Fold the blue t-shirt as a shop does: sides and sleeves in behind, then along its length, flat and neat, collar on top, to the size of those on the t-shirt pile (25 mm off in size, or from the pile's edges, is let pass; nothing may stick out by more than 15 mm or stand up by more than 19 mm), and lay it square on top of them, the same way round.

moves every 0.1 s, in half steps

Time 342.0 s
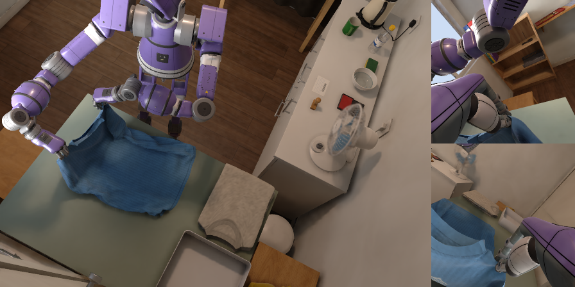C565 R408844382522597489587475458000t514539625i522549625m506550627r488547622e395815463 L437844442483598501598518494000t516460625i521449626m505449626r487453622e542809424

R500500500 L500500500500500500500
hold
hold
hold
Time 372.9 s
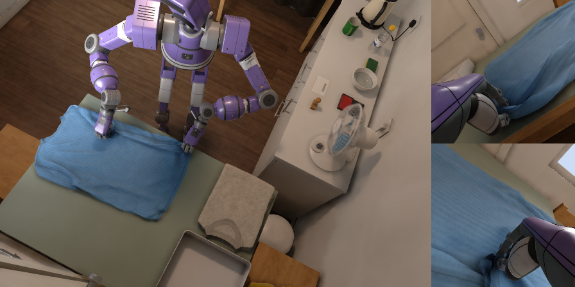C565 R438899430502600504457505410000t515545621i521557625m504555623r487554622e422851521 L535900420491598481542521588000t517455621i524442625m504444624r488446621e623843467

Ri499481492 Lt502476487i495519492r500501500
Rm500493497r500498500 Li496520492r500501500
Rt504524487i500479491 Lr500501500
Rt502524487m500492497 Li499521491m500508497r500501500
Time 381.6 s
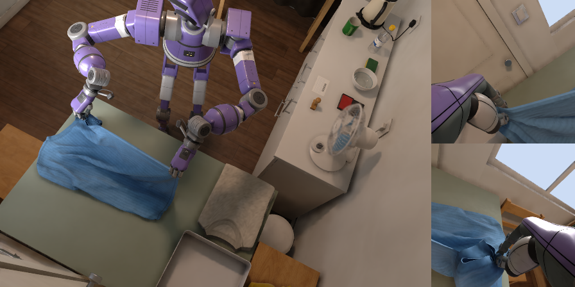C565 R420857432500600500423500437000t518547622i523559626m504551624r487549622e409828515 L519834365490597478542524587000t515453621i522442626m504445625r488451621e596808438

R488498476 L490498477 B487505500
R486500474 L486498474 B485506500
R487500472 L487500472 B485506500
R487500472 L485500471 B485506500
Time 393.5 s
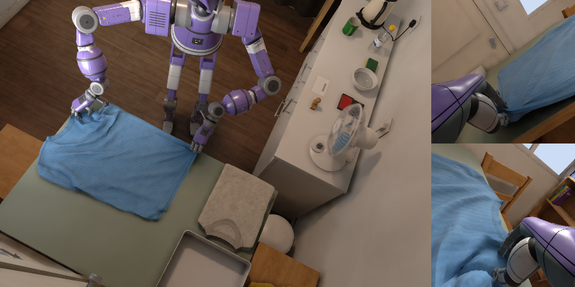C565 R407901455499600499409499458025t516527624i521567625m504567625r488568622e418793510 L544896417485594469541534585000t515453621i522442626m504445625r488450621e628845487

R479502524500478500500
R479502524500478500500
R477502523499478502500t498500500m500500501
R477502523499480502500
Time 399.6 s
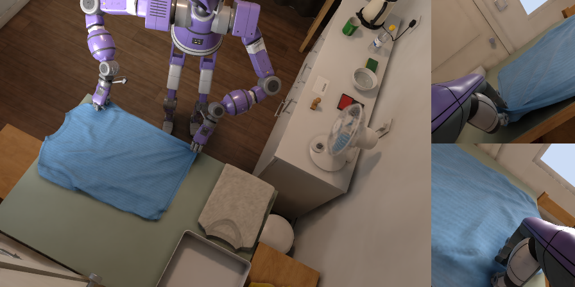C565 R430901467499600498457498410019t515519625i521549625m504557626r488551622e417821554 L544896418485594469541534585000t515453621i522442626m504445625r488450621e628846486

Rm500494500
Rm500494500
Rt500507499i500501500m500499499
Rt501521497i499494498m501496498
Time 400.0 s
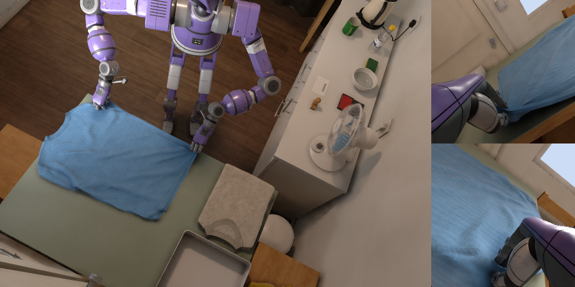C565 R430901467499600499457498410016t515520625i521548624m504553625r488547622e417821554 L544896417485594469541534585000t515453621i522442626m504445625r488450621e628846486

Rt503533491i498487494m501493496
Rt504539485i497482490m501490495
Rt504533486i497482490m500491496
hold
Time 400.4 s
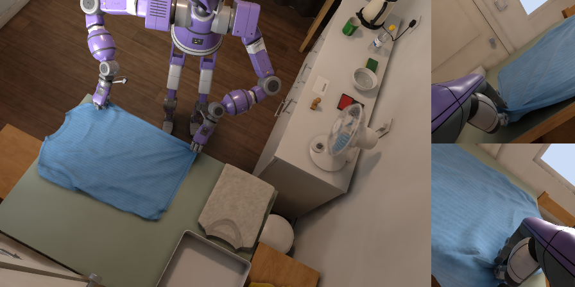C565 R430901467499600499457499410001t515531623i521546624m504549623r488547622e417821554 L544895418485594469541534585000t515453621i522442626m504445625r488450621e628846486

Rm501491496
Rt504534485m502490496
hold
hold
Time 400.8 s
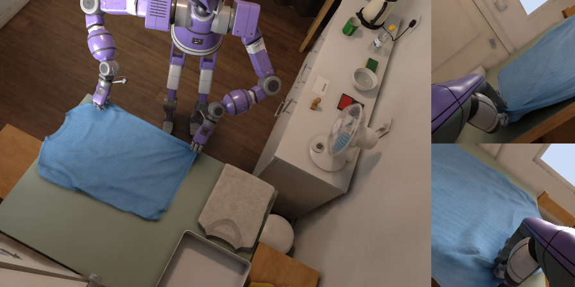C565 R430901467499600499457498410001t516531624i521546624m508547624r488547622e417821554 L544895418485594469541534585000t515453621i522442626m504445625r488450621e628845486

hold
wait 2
R497492505 L499494498502500499500
R495478511 L495488497507500496500
R495468513m497491496e499478520 L493484496509500496500
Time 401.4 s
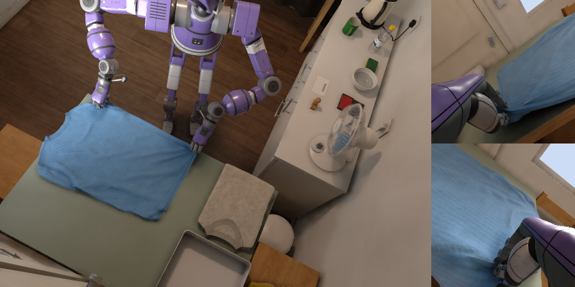C565 R429898469499600499457499410001t516531624i521546624m508548624r488547622e417819556 L543894417487595472541531586000t515453621i522442626m504445625r488450621e628844485

R493464513e502482525 L495482497509500496500
R486462513t504535485m498490495e505486530 L496480493509500496500
R481460516m502490495e507488535 L493478488508500494500
R477460517t504536485 L491478485508500494500
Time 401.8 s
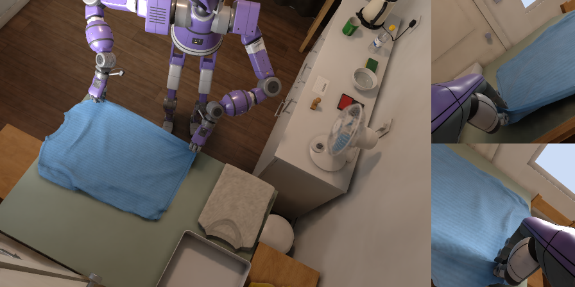C565 R426890472499600499457499410001t516531624i521546624m504547625r488547622e418816562 L542890416490597478542524587000t515453621i522442626m504445625r488451621e626841481

R478458515 L490476483509500496500
R476462498502500501500t504536484m502489495 L487476478511500497500
R476466481504500499500 L487478472512500495500
R475468469 L483480469512500495500
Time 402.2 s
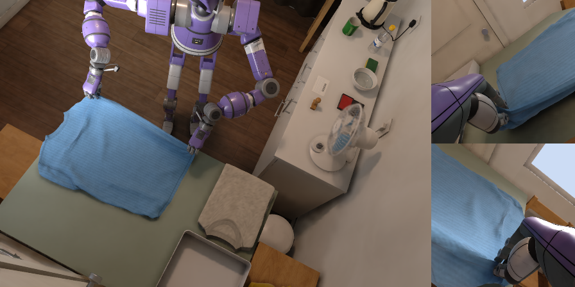C565 R421882470500600500457500410000t516532624i522547624m505547626r488547622e418814564 L540885411493599486543516589000t515453621i522442626m504445625r488451621e622836475

R475470469505500497500m501489494 L486480467510500494500
R475468469 L484478467510500494500
R475470469504500499500 L485482469512500493500
R474482464505500497500 L484490467512500495500
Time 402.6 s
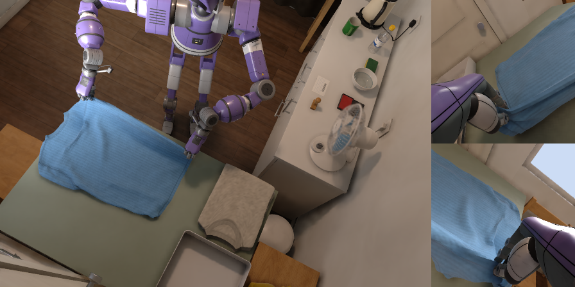C565 R416876463501600503457504410000t516532624i522547624m504546626r488547622e416811558 L536881405497600494543506590000t515453621i522442626m504445625r488451621e615832468

R476496459507500498500 L484498465510500494500
R476502457507500498500 L483502462510500494500
R476502457507500498500 L483502462510500494500
R474502456507500498500 L482504464510500494500
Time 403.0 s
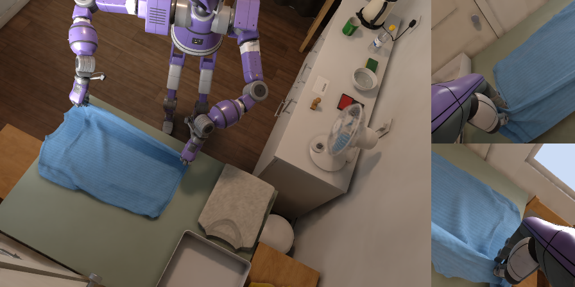C565 R411876454504600508457509410000t516532624i522547624m504546626r488547622e413805546 L533882397501600502544498590000t515453621i522442626m504445625r488451621e605829463

R476502457507500498500 L482504464510500494500
R476502457505500497500 L483504462510500494500
R478502459505500497500 L484502465509500496500
R484502473 L491502479505500497500
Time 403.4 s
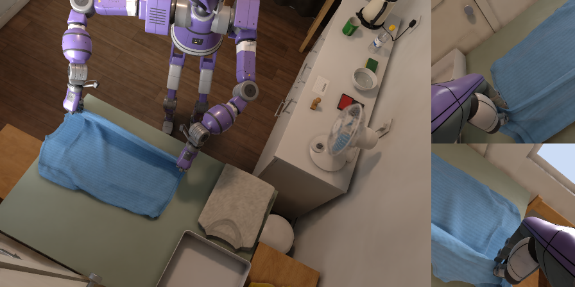C565 R407876445506599512457514411000t516532624i522547624m504546625r488547622e412799533 L529882390504599510544489589000t515452621i522442626m504445625r488451621e593826460

hold
hold
L502500501
R499502502
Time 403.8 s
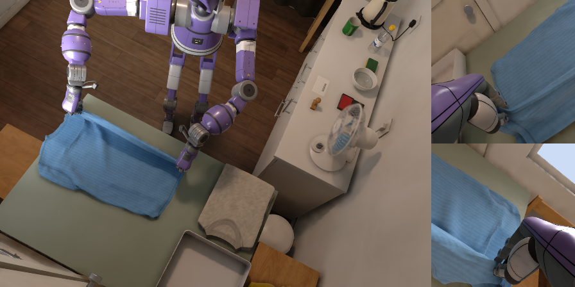C565 R407876445506599512457514411000t516532624i522547624m504546625r488547622e412798531 L529882390505599509544490589000t515452621i522442626m504445625r488451621e591825460

hold
hold
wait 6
L502500501
R502500501 L506500502500498500500 B501500499
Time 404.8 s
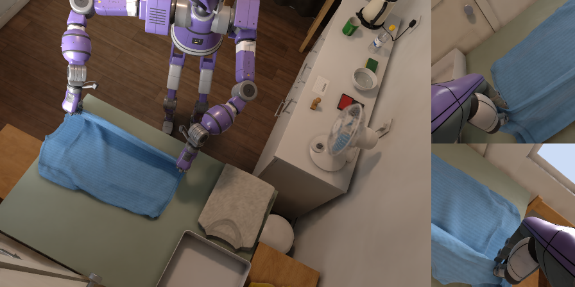C565 R407876445506599512457514411000t516532624i522547624m504546625r488547622e412798531 L529882390505599509543490589000t515452621i522442626m504445625r488451621e591825460

R506500502 L509500504e515494500 B503499497
R510502501502498501500 L515500506500498500500 B504499495
R513502499502496501500 L516500508500498500500 B505499493
R515502498500496500500 L522500512500496500500 B507499492
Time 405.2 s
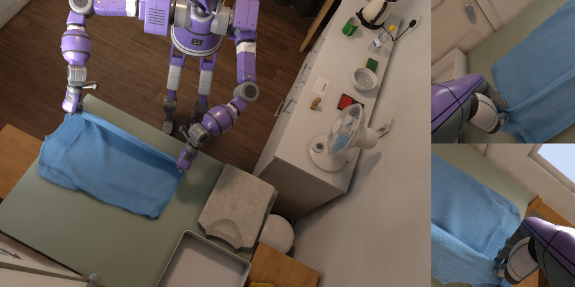C565 R407876445506599513457514411000t516532624i522547624m504546625r488547622e412797531 L529882390504599509543490590000t515452621i522442626m504445625r488451621e594825458

R519500499500496500500 L527500515500496500500 B508499490
R521502497500494500500 L531502514501496498500 B509498489
R523502498500494500500 L533500517502496499500 B510498487
R525500498500494500500 L536498520500494500500 B511498486
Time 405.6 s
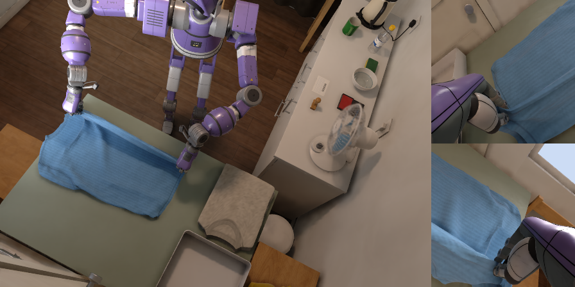C565 R407876445506599513457514411000t516532624i522547624m504546625r488547622e410797531 L529882390505599509543489590000t515452621i522442626m504445625r488451621e597826454

R528500497500494500500 L542500523500494500500 B513498485
R532500496500494500500 L547502525500492500500 B514497484
R532502496500492500500 L547500525502492501500 B514497483
R534500496500492500500 L547500527502492501500 B514497482
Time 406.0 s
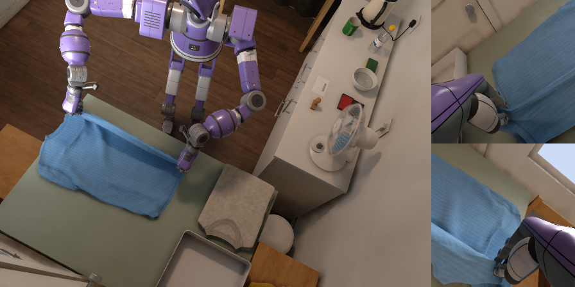C565 R407876445506599513457514411000t516532624i522547624m504546625r488547622e408797530 L530882390504599509543490590000t515452621i522442626m504445625r488451621e602827448

R536500497500492500500 L551500528501494498500 B515497481
R538500495500492500500 L555502529501492498500e555494518 B516497480
R539500494500492500500e502502494 L555500529500492500500 B517497480
R539500494500492500500 L554500531502492501500 B517497480
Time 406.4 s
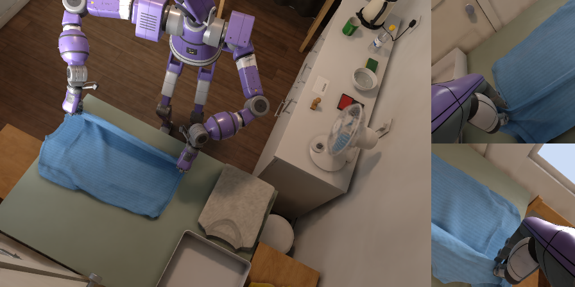C565 R407876444506599512457514411000t516532624i522547624m504546625r488547622e406796529 L530882390504600509543490590000t515452621i522442626m504445625r488451621e605826442

R540502496500490500500 L557500533502492501500 B517497479
R540500496501490498500 L556500531501492498500 B517496479
R540502496501490498500 L556500531501490498500 B517496479
R538500495500492500500 L556500531500490500500 B517497479
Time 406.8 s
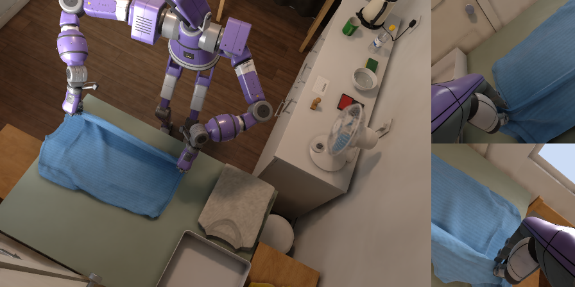C565 R407876444506599512458514410000t516532624i522547624m504546625r488547622e403796529 L530882390505599509543490590000t515452621i522442626m504445625r488451621e608826436

R538502495500492500500 L556502529500492500500 B517497479
R540500496500492500500 L555502529502492501500 B516497480
R538500495500492500500 L552500530502492499500 B516497480
R534500496500492500500 L549500527501492498500 B515497481
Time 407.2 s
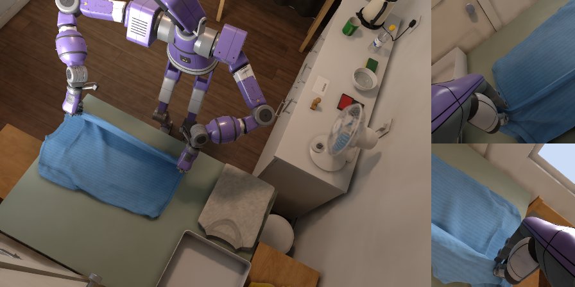C565 R407876444506599512457514411000t516532624i522547624m504546625r488547622e400795527 L530882389504599510543490590000t515452621i522442626m504445625r488451621e610825430

R534500496500492500500 L549500527500492500500 B515497482
R534500496500492500500 L547500527500494500500 B514497483
R532500496500492500500 L543500524500494500500 B513497484
R530500497500494500500 L540500521501494498500 B513498485
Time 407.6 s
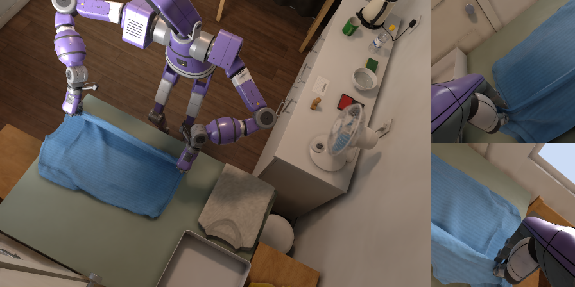C565 R407876443506599512458514410000t516532624i522547624m504546625r488547622e397794526 L530882389504600509543490590000t515452621i522442626m504445625r488451621e611822426

R525500498500494500500 L538500520501494498500 B512498486
R523500498 L533500515500496500500 B510498488
R521500497500496500500 L531500516502496501500 B509498489
R518500501500496500500 L525500515500496500500 B507499491
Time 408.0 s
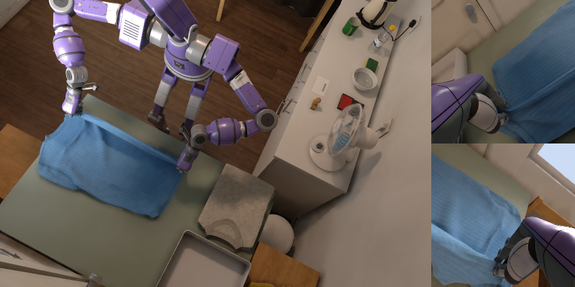C565 R407876443506599512457513411000t516532624i522547624m504546625r488547622e395793525 L530882389504599509543490590000t515452621i522442626m504445625r488451621e612819423

R515500500500496500500 L520500511500496500500 B506499492
R513500499e501508498 L516500508 B505499494
R508500500500498500500e500506500 L511500505 B504499495
R504500501 L508500502
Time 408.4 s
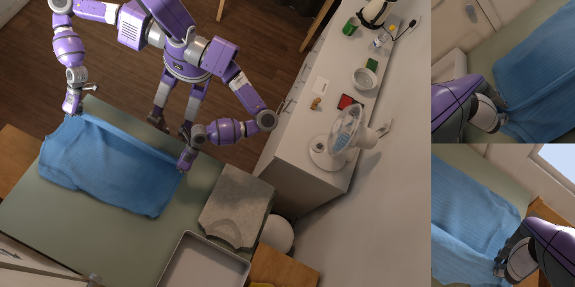C565 R407876443506599512457514411000t516532624i522547624m504546625r488547622e394794525 L530882389504599509543490590000t515452621i522442626m504445625r488451621e612818422

L506500502
R502500501 L503500503500498500500
hold
hold
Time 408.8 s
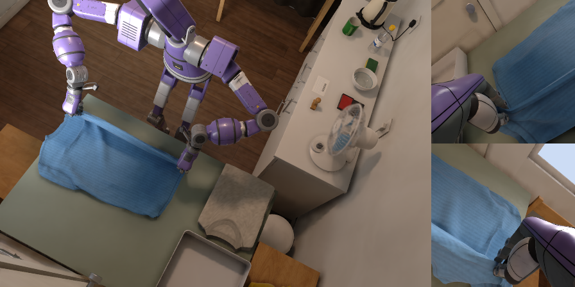C565 R407876443506599512457513411000t516532624i522547624m504546625r488547622e394794525 L530882389504599509542490590000t515452621i522442626m504445625r488451621e612818422

L499500498
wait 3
R500500500 L500500500
hold
hold
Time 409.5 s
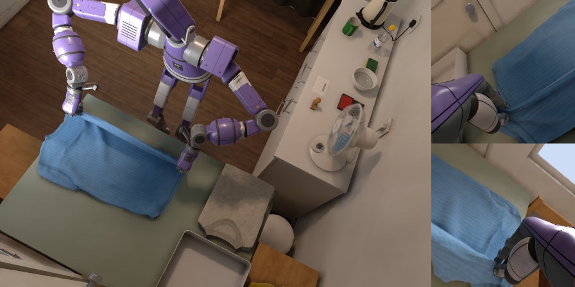C565 R407876443506599512457513411000t516532624i522547624m504546625r488547622e394794525 L530882389504599509542490590000t515452621i522442626m504445625r488451621e612818422

hold
R498514506 L498508493505500497500
R499528512498500501500 L493516488510500494500
R498536514 L491520485512500495500
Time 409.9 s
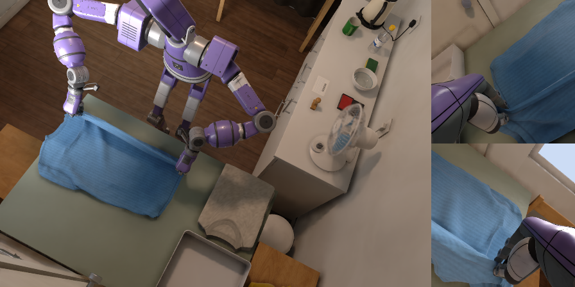C565 R407880445505599511457512410000t516532624i522547624m504546625r488547622e394795525 L529884388506599514542485589000t515452621i522442626m504445625r488451621e610819421

R498536514498500501500e500506500 L491518485512502495500
R498536514498500501500e499500498 L492518483510502494500
R497534512e499502496 L492518483510500494500
R491532502e498494477 L493522486512500493500
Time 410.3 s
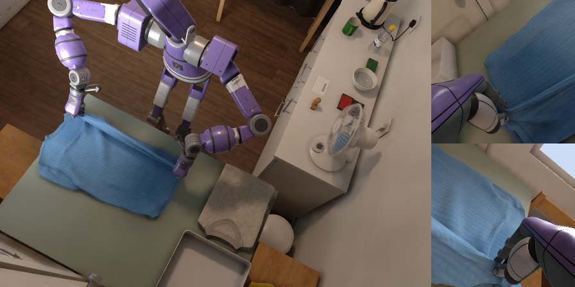C565 R407887447505599510457511410000t516532624i522547624m504546625r488547622e394796525 L527888385510597522542476588000t515452621i522442626m504445625r488451621e605821417

R488530491e497490462 L492522483514500493500
R486530484502500499500e498496460 L492530483514500493500
R486528482e500500459 L492526481514500493500
R486528482504500499500e501490449 L494526482515500491500
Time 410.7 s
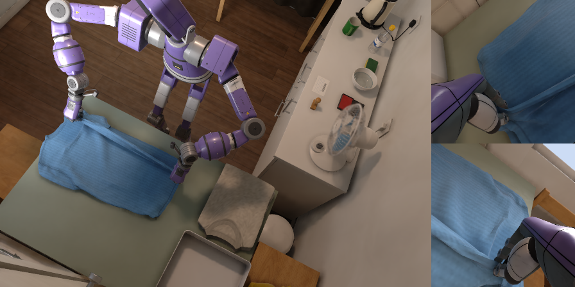C565 R404893444506599511457512410000t516532624i522547624m504546625r488547622e393794517 L525893382515594532541465584000t515452621i522442626m504445625r488451621e599824414

R486528482 L494526482512500493500
R490518489 L497520489507500496500
R495504497500500500500
hold
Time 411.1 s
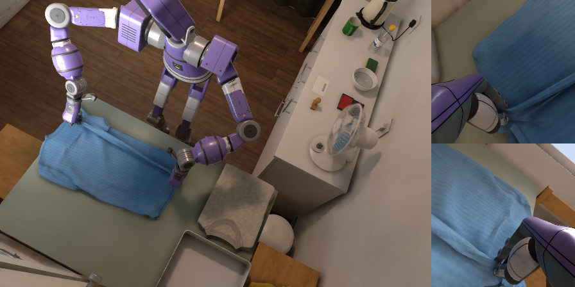C565 R403896442506599512458514411000t516532624i522547624m504546625r488547622e393794510 L525896380517591537540459582000t515452621i522442626m504445625r488451621e594826412

hold
hold
hold
hold
Rt502529489i498488494m501496496r499505500
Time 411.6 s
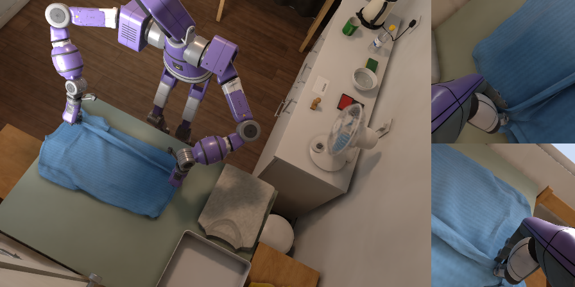C565 R403896442506599512458514410000t516532624i521547624m504546625r488547622e393794510 L525896380517591537540460582000t515452621i522442626m504445625r488451621e594826412

Rt500509497i499507501m500510499r499513501
Rt499490500i500522501m500521500r499523501
Rt499484500i501525500m500522500r500524501
Rt499482501i501522499m501517500r501515499
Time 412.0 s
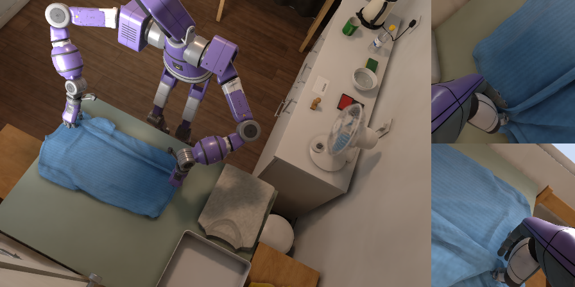C565 R403896442506599512457514411030t515523624i521569625m504567625r487571623e393794510 L525896380517591536540460582000t515452621i522442626m504445625r488451621e594826412

Rt500492500i500511499m500511500r501507498
Ri500503500m500505500
hold
Rr500501500
R500498500t500499500i500501500m500501500r500502500
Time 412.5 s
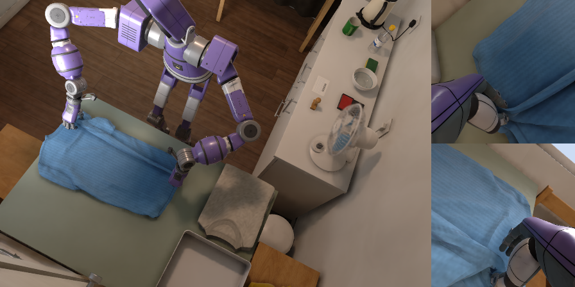C565 R403896442506599512457514411041t515519624i521575625m504574625r488575621e393794510 L525896380517592536540460582000t515452621i522442626m504445625r488451621e594826412

R503484503i500501500
R506464508498500501500t500498500i500502500m500502500r500502500
R510452511496500501500
R510452511496500501500
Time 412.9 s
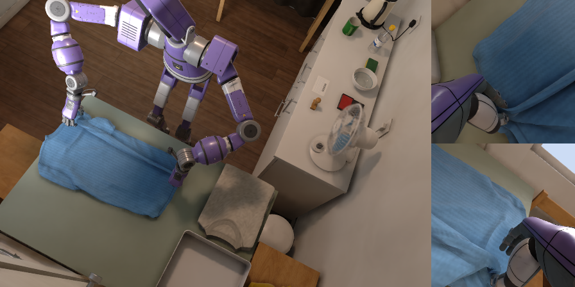C565 R404888443505599510457511410044t515517624i521577625m504576625r488577621e393792516 L525896380517592536540460582000t515452621i522442626m504445625r488451621e594826412

R525460515495500503500
R544470522495500503500
R558474525493500502500
R558476525493500502500
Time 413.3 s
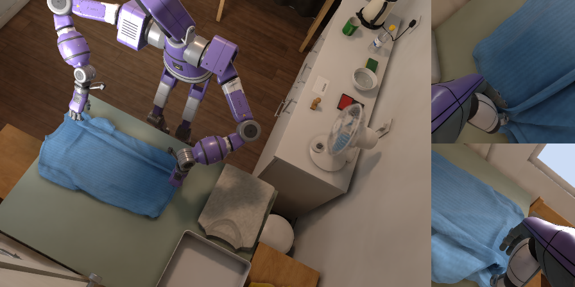C565 R413882448503600506457507410045t515517624i521577625m504576625r488577621e394792524 L525896380517592536540460582000t515452621i522442626m504445625r488451621e594826412

R539484516
R517494506
R502500501500500500500 L500500500
R500502500
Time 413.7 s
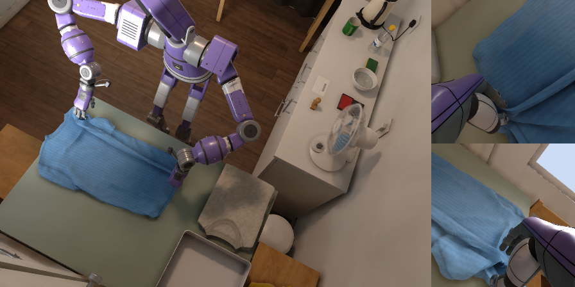C565 R417880449502600504457505410045t515517624i521577625m504576625r488577621e394793526 L525896380517592536540460582000t515452621i522442626m504445625r488451621e594826412

hold
hold
R515510504495500503500
R537522510490500506500t500501500i500499500m500499500r500499500
R550528515485500509500t500504500i500498500
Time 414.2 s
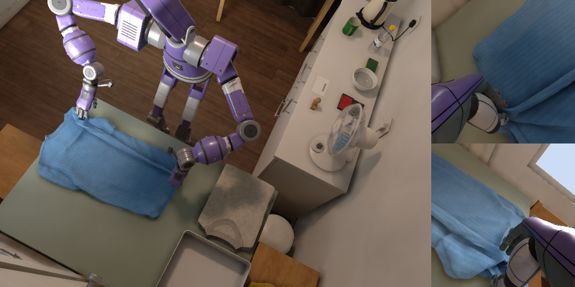C565 R420883450500600501457501410044t515517624i521577625m504576625r488577621e394795525 L525896380517592536540460582000t515452621i522442626m504445625r488451621e594826412

R552528514483500508500t500501500i500499500e495518462
R550526513484500506500t500503500i500499500e497516450
R552528514484500506500t500499500e501524434
R541536511486500507500e504532431
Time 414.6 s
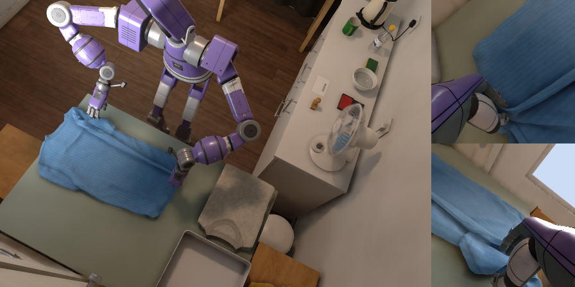C565 R431888453495599490457489411041t515520624i521575625m504576625r488576621e393799515 L525897380517591536540460582000t515452621i522442626m504445625r488451621e594826412

R526542505488500507500e508528421
R516550502488500505500e518518391
R515550504491500504500e539506349
R510532501493498502500e540500378
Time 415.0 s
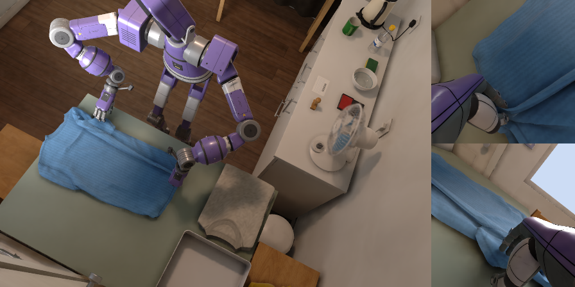C565 R435898454491598481458479412042t515518624i521575625m504576625r488576621e397804492 L525896380517591536540460582000t515452621i522442626m504445625r488451621e594826412

Re523498442
R498502501
hold
hold
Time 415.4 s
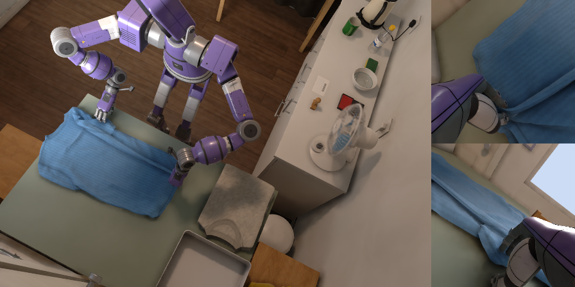C565 R435899453491597480458478412042t515518624i521575625m504576625r488576621e400803485 L525896380517592536540460583000t515452621i522442626m504445625r488451621e594826412

hold
R499502496504502499500t500501500i500499500m500499500r500499500
R496504491507502498500t500506500i500493500m500493500r500493500e496492507
R495504488507500496500t500500501i500499500m500499500r500495500
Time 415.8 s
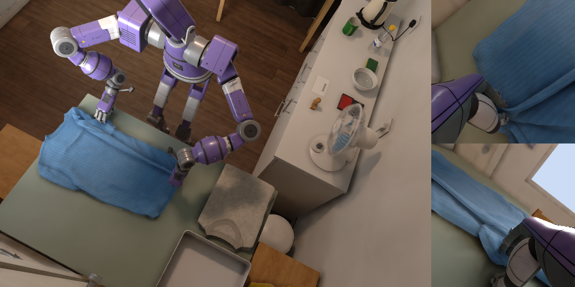C565 R435900452491598482458480412039t515520624i521573625m504574625r488574621e400802485 L525896380517592536540460583000t515452621i522442626m504445625r488451621e594826412

R494502490509500496500t501508500i500496500m500499500r500495500
R496502491509500496500t500501500m500499500r500499500
R496502491507500496500t500505500i500496500m500496500r500496500e496490507
R497502495505500497500t499504500i500496500m500496500r500496500e495496511
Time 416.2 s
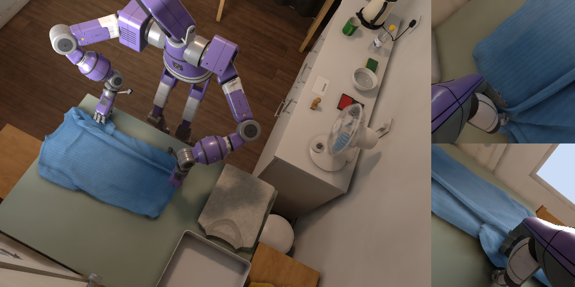C565 R434900451494599488457487411031t515524624i521569625m504570625r488569621e400799486 L525896380517592536540460582000t515452621i522442626m504445625r488451621e594826412

R498502499i500496500m500496500
Rt500504500i500496500m500496500r500496500
Rt500504500i500496500m500496500r500496500
R500502500t500504500i500496500m500496500
